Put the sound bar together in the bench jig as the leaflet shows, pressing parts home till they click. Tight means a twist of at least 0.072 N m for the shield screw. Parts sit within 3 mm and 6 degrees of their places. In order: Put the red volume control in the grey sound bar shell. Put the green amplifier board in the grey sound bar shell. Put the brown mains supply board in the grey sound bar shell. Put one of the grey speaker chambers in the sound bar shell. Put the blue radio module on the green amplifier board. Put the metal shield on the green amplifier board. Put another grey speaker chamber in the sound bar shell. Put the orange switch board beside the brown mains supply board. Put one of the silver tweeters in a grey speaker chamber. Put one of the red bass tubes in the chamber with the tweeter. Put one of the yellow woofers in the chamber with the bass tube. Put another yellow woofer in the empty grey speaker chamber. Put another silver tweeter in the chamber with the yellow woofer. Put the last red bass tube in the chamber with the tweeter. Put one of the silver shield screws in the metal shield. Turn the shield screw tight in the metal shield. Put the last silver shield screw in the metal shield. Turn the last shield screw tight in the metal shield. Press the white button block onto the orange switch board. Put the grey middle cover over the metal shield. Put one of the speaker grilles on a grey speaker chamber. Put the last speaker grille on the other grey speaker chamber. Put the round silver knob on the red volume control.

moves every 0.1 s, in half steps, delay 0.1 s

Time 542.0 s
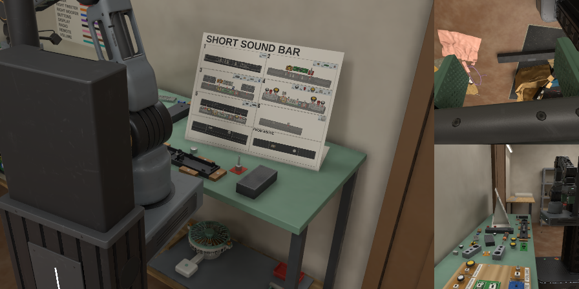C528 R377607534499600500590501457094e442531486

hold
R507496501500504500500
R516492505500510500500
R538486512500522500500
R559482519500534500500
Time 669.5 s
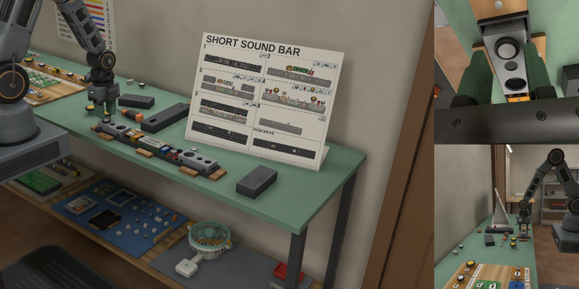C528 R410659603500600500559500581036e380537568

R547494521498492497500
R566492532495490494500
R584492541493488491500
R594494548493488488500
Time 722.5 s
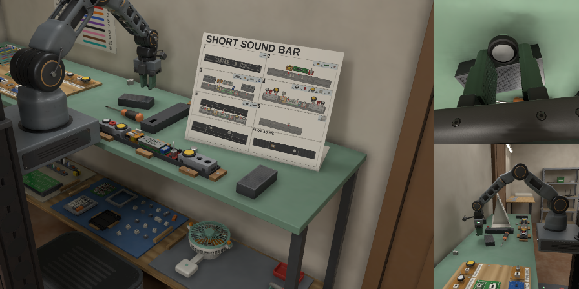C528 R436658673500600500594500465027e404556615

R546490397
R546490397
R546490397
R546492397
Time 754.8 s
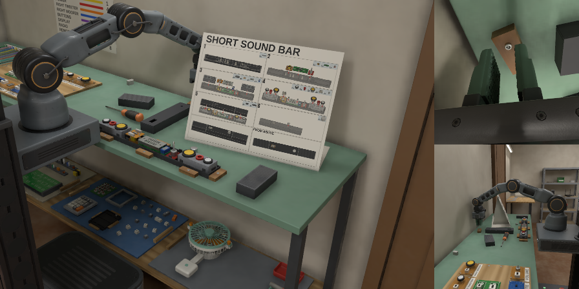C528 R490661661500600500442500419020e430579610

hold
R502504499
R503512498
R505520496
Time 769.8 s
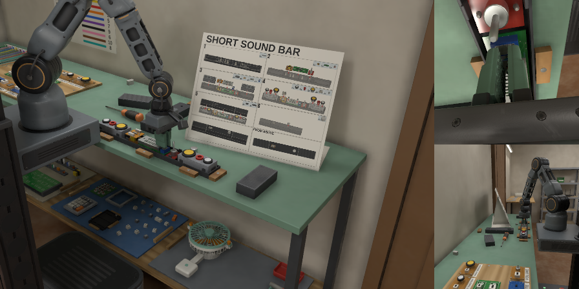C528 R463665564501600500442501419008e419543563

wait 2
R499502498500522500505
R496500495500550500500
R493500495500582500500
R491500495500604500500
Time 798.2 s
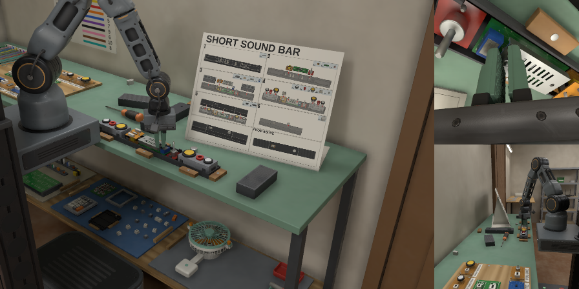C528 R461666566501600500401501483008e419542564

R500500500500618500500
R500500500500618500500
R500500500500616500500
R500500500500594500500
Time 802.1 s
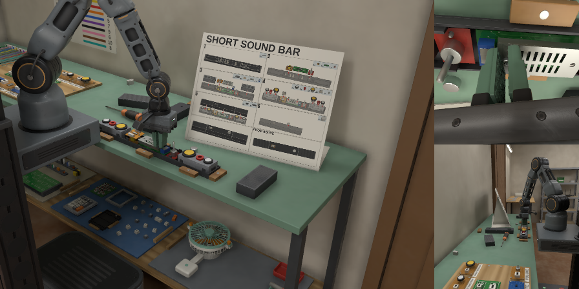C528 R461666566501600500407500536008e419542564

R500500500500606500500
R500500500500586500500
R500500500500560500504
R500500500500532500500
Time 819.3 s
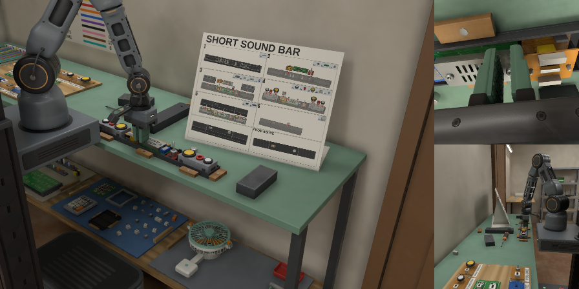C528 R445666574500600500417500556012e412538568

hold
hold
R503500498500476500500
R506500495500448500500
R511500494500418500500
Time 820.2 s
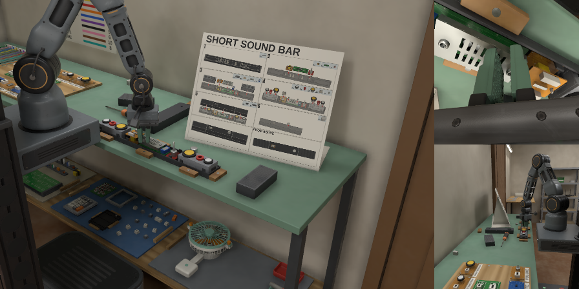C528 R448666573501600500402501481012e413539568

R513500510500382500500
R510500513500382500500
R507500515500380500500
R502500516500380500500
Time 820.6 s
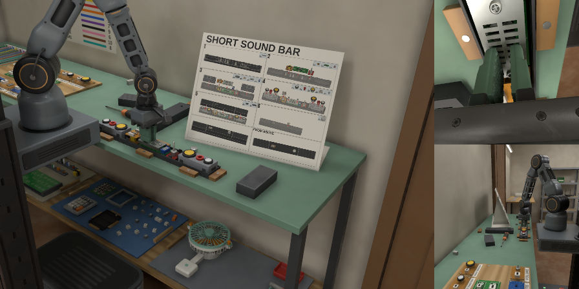C528 R450666574501600500443500418012e414539569

R500500516500382500500
R496500514500382500500
R492500512500384500500
R491500507500406500500
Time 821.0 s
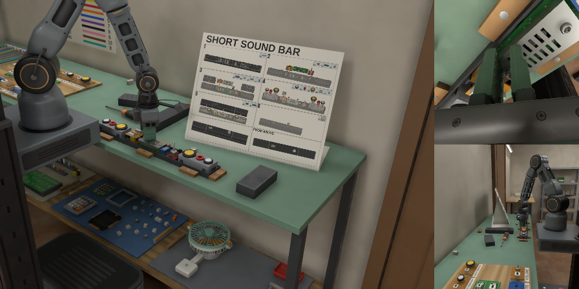C528 R451666577501600500527500404012e414540570

R494500505500434500497
R497500502500464500500
hold
hold
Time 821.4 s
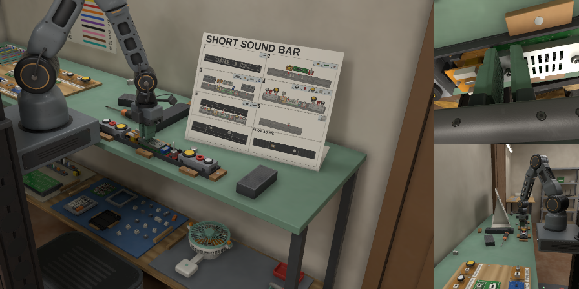C528 R449666579501600500579500438012e413539571

R502500499500500500497
hold
R502500499500504500500
R503500498500524500500
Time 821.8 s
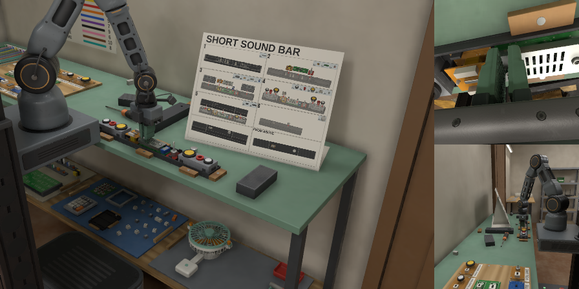C528 R449666579500600500579500439008e413539571

R505500496500550500500
R507500492500582500500
R504500489500606500500
R503500488500616500500
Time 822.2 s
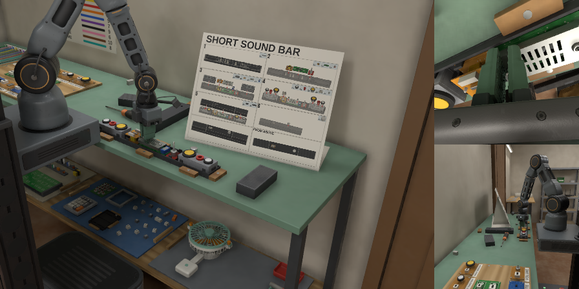C528 R450666578500600500553500415008e414539571

R500500487500618500500
R497500487500618500500
R496500488500620500500
R493500491500620500500
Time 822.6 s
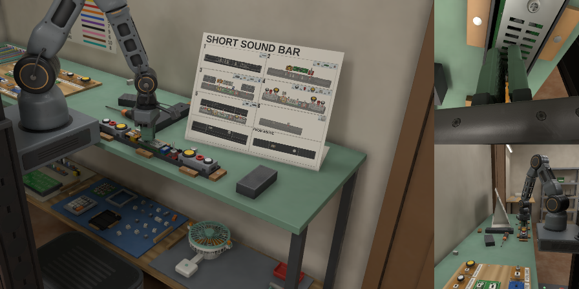C528 R450666575501600500470500405008e414539569

R491500492500618500500
R489500496500618500500
R488500497500618500500
R488500502500618500500
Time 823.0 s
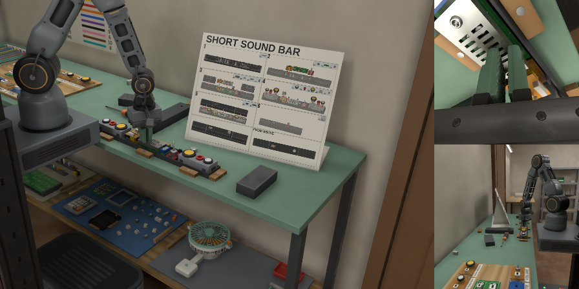C528 R448666573501600500407501463008e413539568

R490498503500616500500
R494498505500594500500
R497498505500568500504
R501498504500536500500
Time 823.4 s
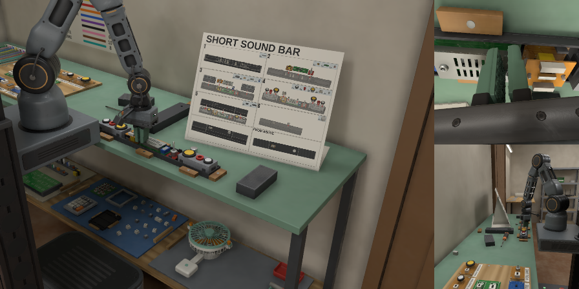C528 R445666573500600500406500535008e412538568

R502498503502512499500
hold
hold
hold
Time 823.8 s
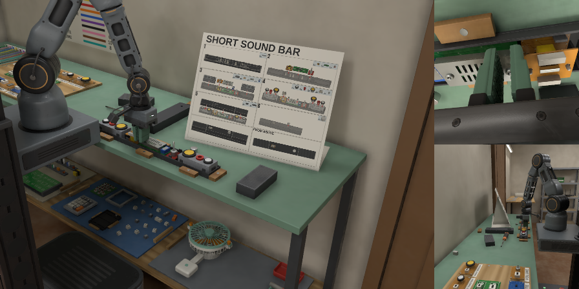C528 R445666574500600500417500556012e412538568

R500502500500496500500
R503502498500476500500
R506500495500450500500
R508498494500418500500
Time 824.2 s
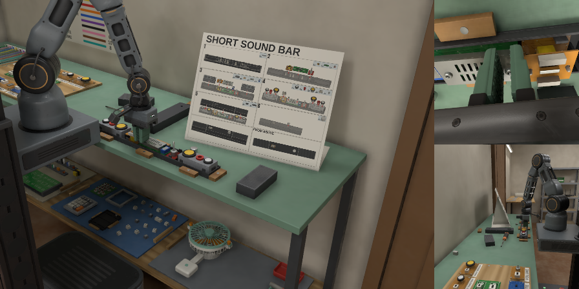C528 R445666574500600500415500553012e412538568

R513500494500394500500
R516500498500384500500
R516500500500382500500
R515500506500382500500
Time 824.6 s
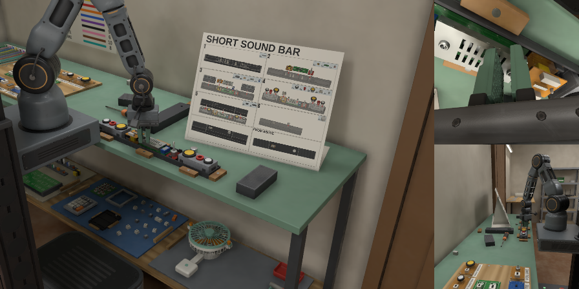C528 R447666573500600500400500491012e413539568

R513500510500382500500
R510500513500380500500
R507500515500380500500
R502500516500382500500
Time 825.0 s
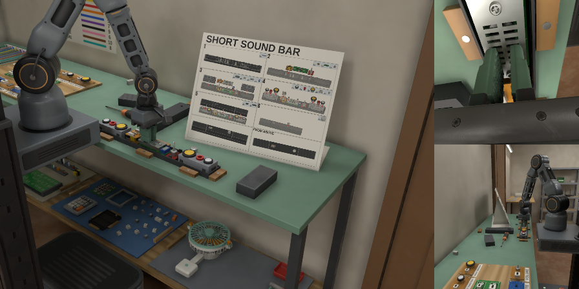C528 R451666574500600500452500412012e414540569

R500500516500382500500
R496500514500382500500
R492500512500386500500
R491500507500406500500
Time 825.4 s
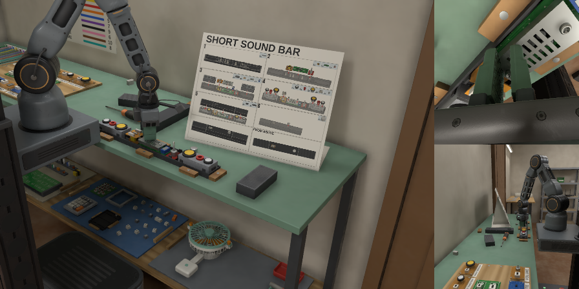C528 R451666578500600500538500407012e414540570

R492500503500432500497
R497500502500464500500
hold
R500500500500498500500
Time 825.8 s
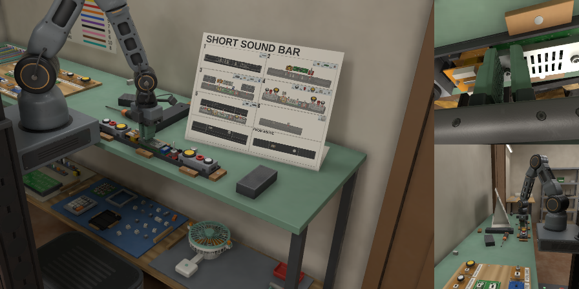C528 R449666579500600500579500438012e414539571

hold
R502498499500500500497
hold
hold
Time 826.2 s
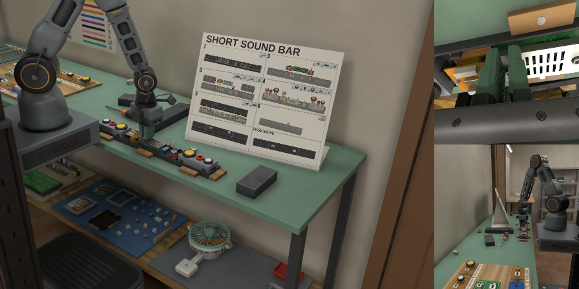C528 R449666579500600500579500439008e413539571

R502498499502504499500
R503498498500524500500
R505500496500550500500
R507500492500582500500
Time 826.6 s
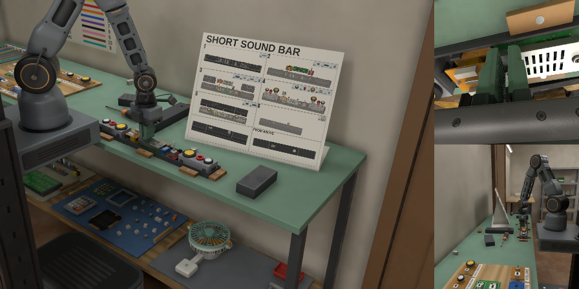C528 R449666579500600500575500434008e413539571

R507500489500606500500
R504500486500616500500
R502498486500618500500
R497498487500618500500
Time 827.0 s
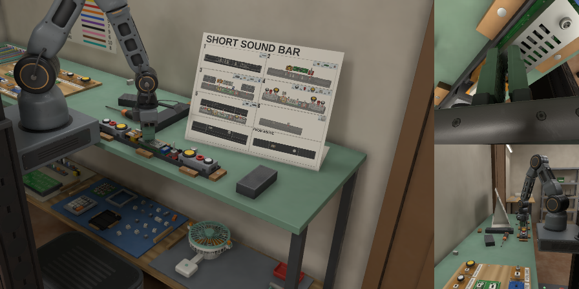C528 R450666577500600500513500401008e414540570

R496498488500620500500
R493498491500620500500
R491498492500618500500
R489498493500618500500
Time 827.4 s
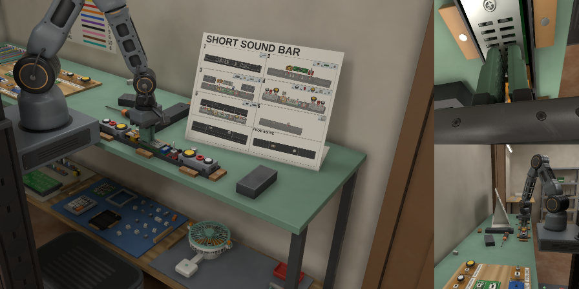C528 R449666574501600501432501427008e414539568

R489498496500618500500
R487498500500620500500
R490498503500616500500
R491498505500594500500
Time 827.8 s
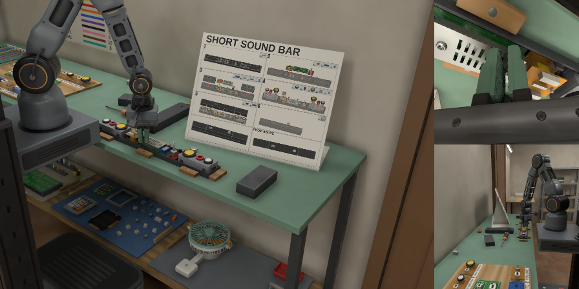C528 R447666573501600500400501494008e413538568

R495498504500568500504
R500498503500536500500
R501498502500512500500
hold
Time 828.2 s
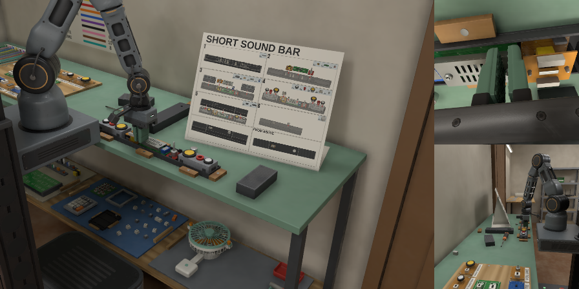C528 R445666573500600500417500555008e412538568

hold
hold
R502500499500476500500
R505500496500448500500
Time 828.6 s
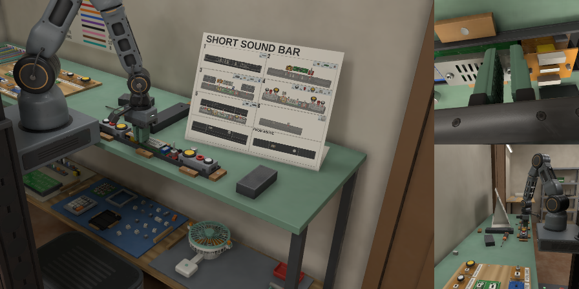C528 R445666574501600500417500556012e412538568

R509500493500418500500
R513500494500394500500
R514500499500384500500
R514500502500382500500
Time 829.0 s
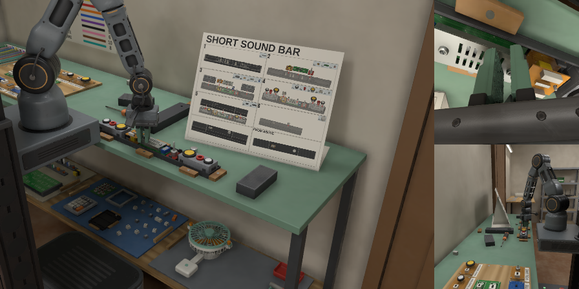C528 R447666573501600500400501491012e412538568

R515500506500382500500
R515500509500380500500
R510500513500380500500
R507500515500382500500
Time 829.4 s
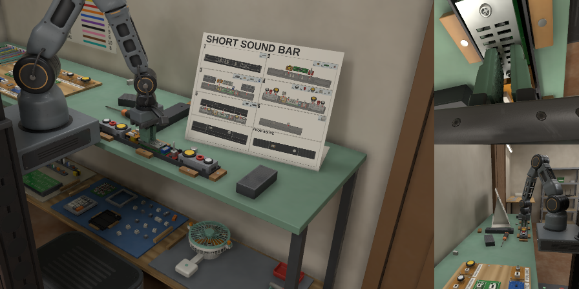C528 R450666574501600500443501418012e414539568

R502500516500382500500
R500500516500382500500
R496500514500382500500
R492500512500386500500
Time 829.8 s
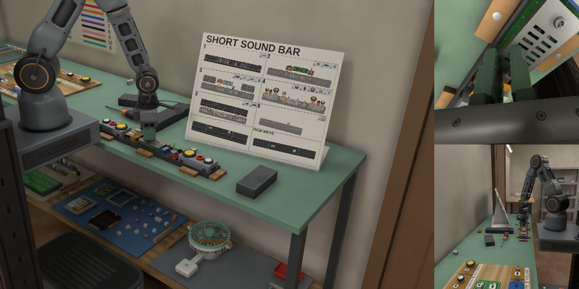C528 R451666577501600500527500404012e414540570

R491500507500406500500
R492500503500432500497
R497500502500464500500
R498500501500488500500
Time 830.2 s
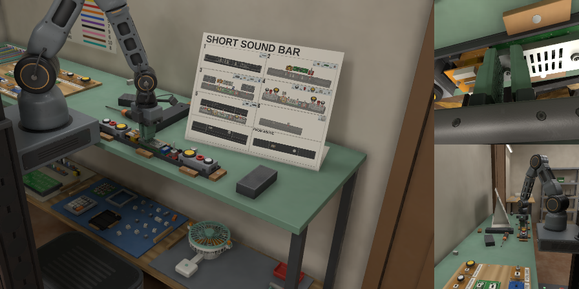C528 R449666579500600500578500437012e414539571

hold
R502500499500500500497
hold
R502500499500504500500
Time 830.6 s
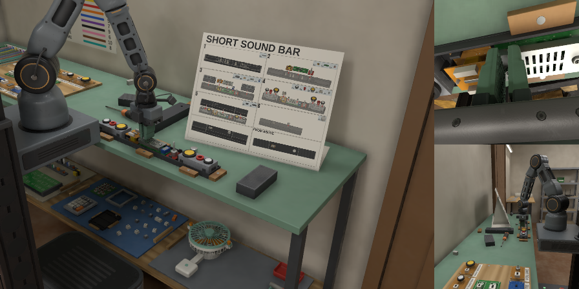C528 R449666579500600501579500439008e413539571

R503500498500524500500
R506500495500550500500
R507500492500582500500
R507500489500606500500
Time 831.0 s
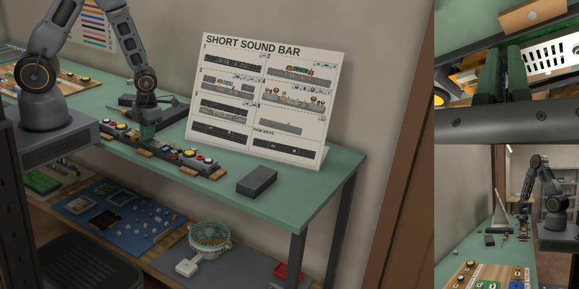C528 R449666579500600501567500426008e414539571

R504500486500616500500
R502500486498618501500
R499500486498618501500
R497500487500618500500
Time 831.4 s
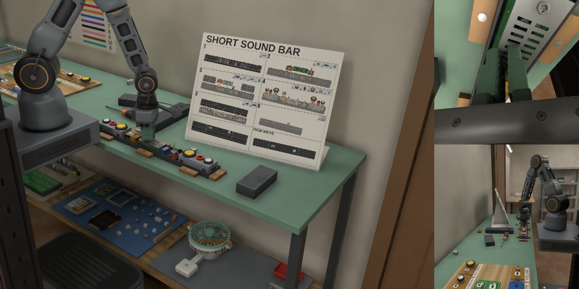C528 R450666576500600500480500402008e414540569

R494498489499620498500
R493498491499620498500
R489500493500618500500
R489500496500618500500
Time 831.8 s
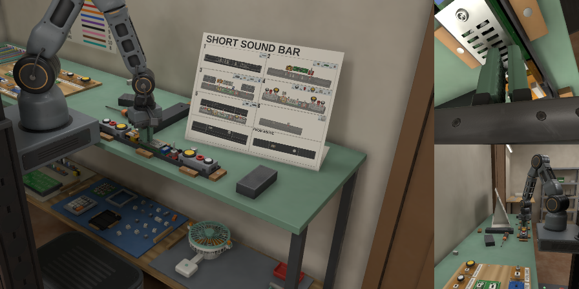C528 R448666573501600500412501453008e413539568

R489498499500620500500
R488498502500616500500
R491498502500594500500
R495498504500568500504
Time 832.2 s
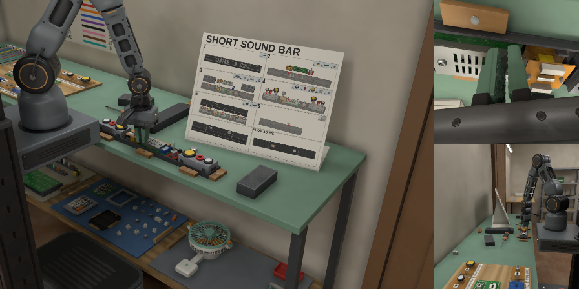C528 R446666573501600500406500535008e412538568

R498498501500536500500
R500498500500512500500
hold
R502500499500496500500
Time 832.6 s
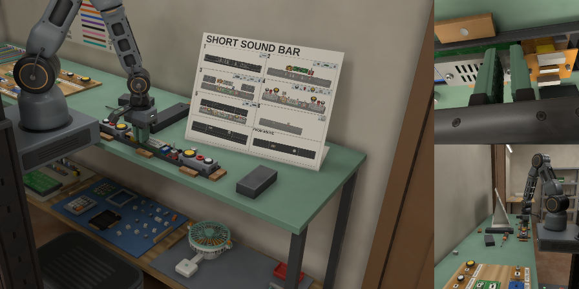C528 R445666573501600500417500556012e412538568

R502502499500476500500
R505500496500450500500
R509500495500418500500
R513500494500394500500
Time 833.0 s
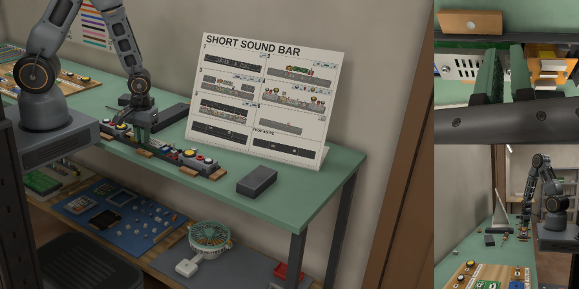C528 R446666573501600500405501533012e412538568

R516500498500384500500
R516500500500382500500
R515500506500382500500
R513500510500380500500
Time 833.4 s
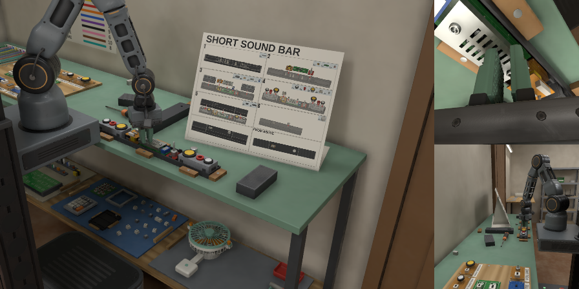C528 R449666573500600500408501460012e413539568

R510500513500380500500
R506500513500382500500
R502500516500382500500
R500500516500382500500
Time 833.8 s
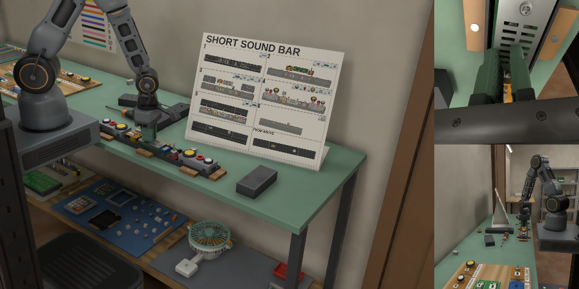C528 R451666576500600500484500401012e414540569

R496500514500382500500
R492500512500384500500
R491500507500406500500
R492498503500432500497
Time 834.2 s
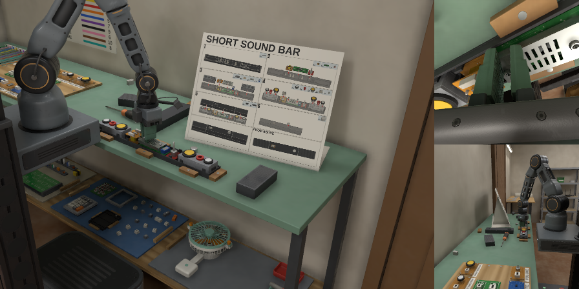C528 R450666578500600500563500423012e414540571

R496498501500464500500
R498500501500488500500
R503500500500498500497
hold
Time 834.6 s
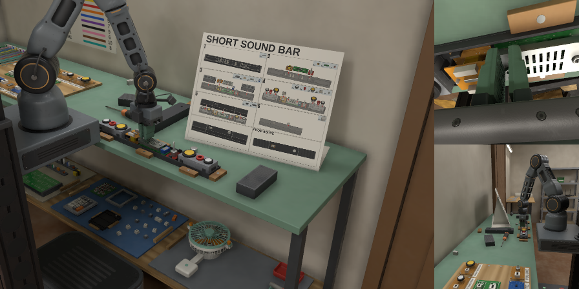C528 R449666579500600500579500439009e413539571

hold
R504500499500506497500
R506500498500526497500
R508500497500550500500
R509500493500582500500
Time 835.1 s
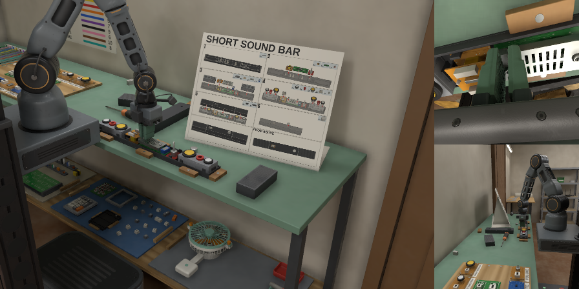C528 R449666579500600500575500434008e413539571

R508500488500606500500
R507500487499618498500
R504500486499620498500
R502500486499622498500
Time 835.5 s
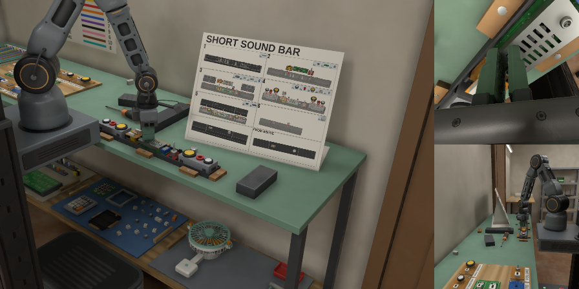C528 R450666577500600500514500401008e414540570

R497500487500622500500
R496500488500620500500
R493500491499620498500
R491500492499620498500
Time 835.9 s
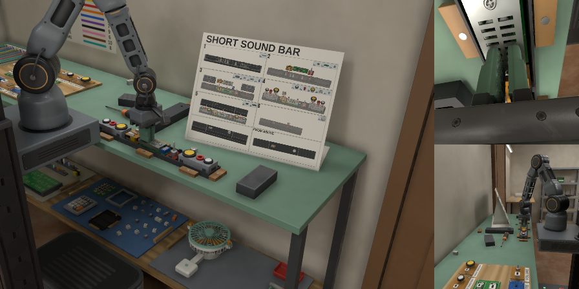C528 R449666574500600501432500426008e414539568

R491500495500620500500
R489500499500620500500
R490500500500614500500
R491500502500594500500
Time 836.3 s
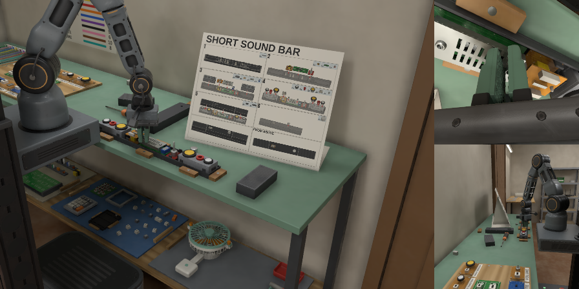C528 R447666573500600500400500506008e413538568

R496500501500568500504
R498500501500536500500
R500500500500512500500
R502500499
